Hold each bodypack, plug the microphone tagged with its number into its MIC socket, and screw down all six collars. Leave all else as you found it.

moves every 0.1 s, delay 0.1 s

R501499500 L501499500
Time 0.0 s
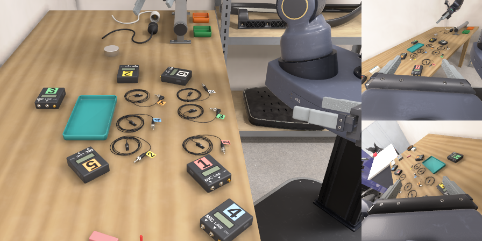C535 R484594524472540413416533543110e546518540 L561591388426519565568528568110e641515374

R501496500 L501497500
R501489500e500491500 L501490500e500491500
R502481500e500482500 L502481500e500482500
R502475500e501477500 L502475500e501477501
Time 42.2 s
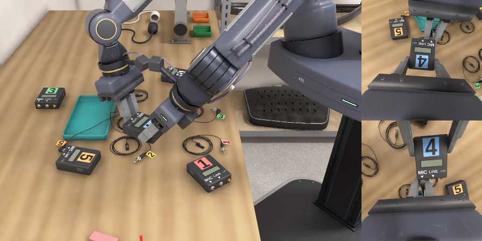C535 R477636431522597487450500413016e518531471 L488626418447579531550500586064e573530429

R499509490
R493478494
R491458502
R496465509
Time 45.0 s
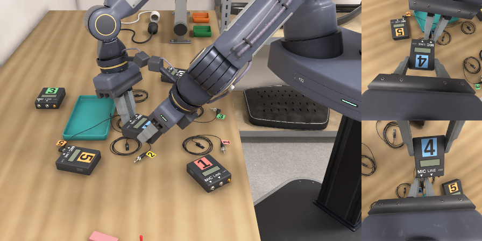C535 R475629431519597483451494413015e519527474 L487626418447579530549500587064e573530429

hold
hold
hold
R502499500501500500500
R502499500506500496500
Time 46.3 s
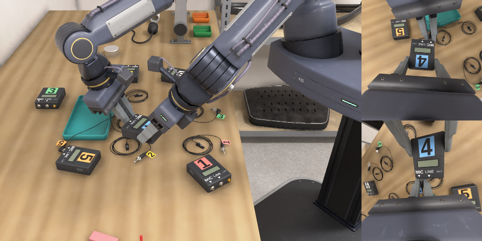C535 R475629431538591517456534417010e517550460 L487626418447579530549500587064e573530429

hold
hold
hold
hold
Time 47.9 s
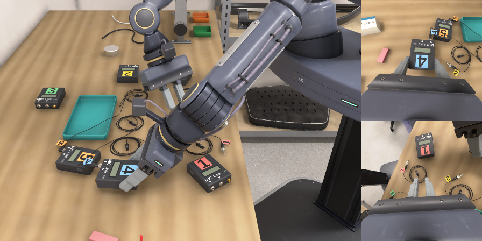C535 R511627432529585455409510459017e525512489 L475635387434575504506501600064e567545420

R536505504491519503500 L494510487500494502500
R532504504492517503500 L498510495
R527505504493514503500e480525555 L500509498
R522504504495511502500 L501509499
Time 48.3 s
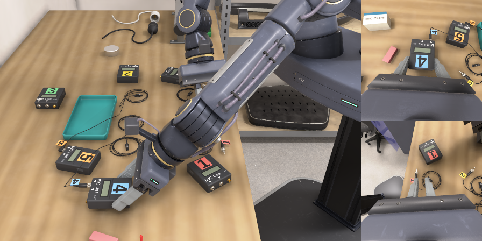C535 R525630434512579440401502483017e521516509 L472640383433574500501501600064e566551417

R519504503497507501500 L501509500
R512500502497506501500e484557557 L501507500
R505497500e493537535
R501497499499501501500e499512510 L502500500
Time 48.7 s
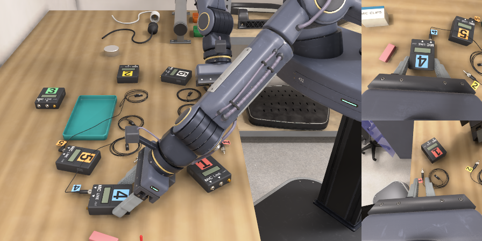C535 R530630435505577436400500492017e514536532 L472644383433574500501501600064e565553416

Re499501500 L502499499500499500500
hold
L501499501
hold
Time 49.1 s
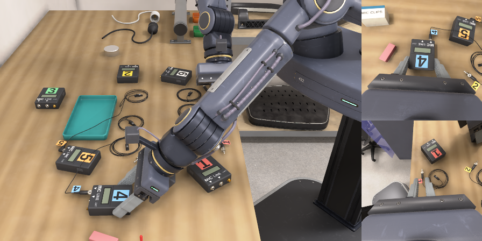C535 R530630435505577436400500492017e514536532 L472644383433574499500501600064e565553417

L502500500500501500519
L502500500
L502499500500500500500
hold
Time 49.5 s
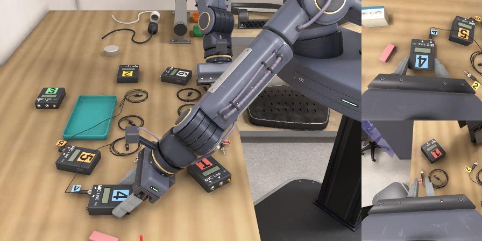C535 R530630435505577436400500492017e514536532 L472644383433574500500501600068e565553417

hold
hold
R501501500 L502496500
R501505499502501500500 L504489500
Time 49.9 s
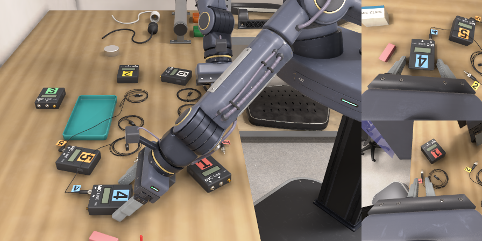C535 R530630435505577436400500492017e514536532 L472644383433574499500501600083e565553417

R501509498505501501500 L505478500
R501513496507500501500 L505467500e504479509
R502515496508500500500 L503463499
R502513497507501500500 L498468500
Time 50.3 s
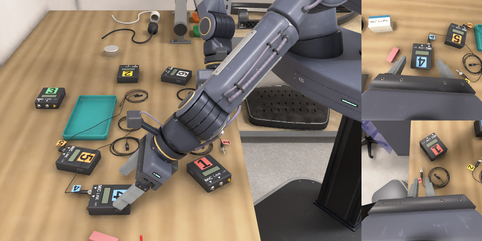C535 R529636433504582443400500493017e511538525 L474631383433574499500501600083e567544420

R501508498505501501500 L496479500
L498491500
hold
hold
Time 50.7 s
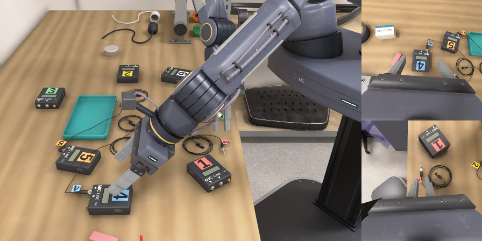C535 R529638433503585447400500494017e510539522 L472626383433574499500501600083e568542421

hold
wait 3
R502505492
R503510485
R503511484 L501499500
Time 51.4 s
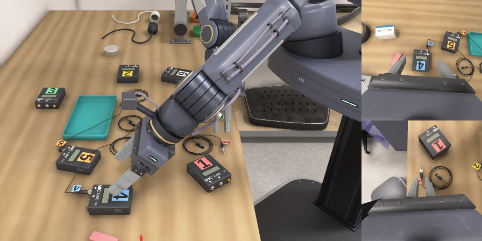C535 R530640430503585447400500494017e508543520 L472626383433574499500501600083e568542421

R502510489
R502509493500500500500
R502509495
hold
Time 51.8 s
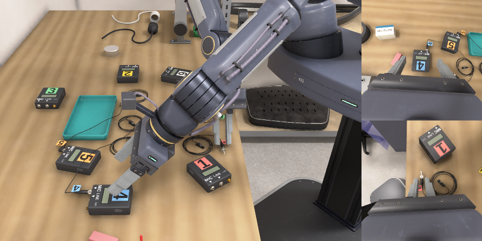C535 R530645426503585447400500494017e506549516 L472626383433574499500501600083e568542421

R501501499
R501500500
R501500500500500500483
hold
hold
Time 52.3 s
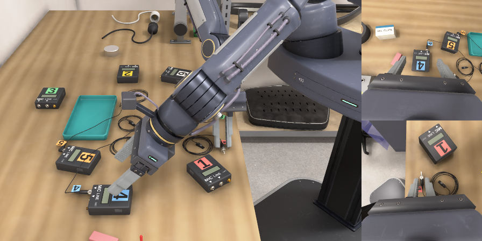C535 R530645426503585447400500494013e506549516 L472626383433574499500501600083e568542421

hold
hold
hold
hold
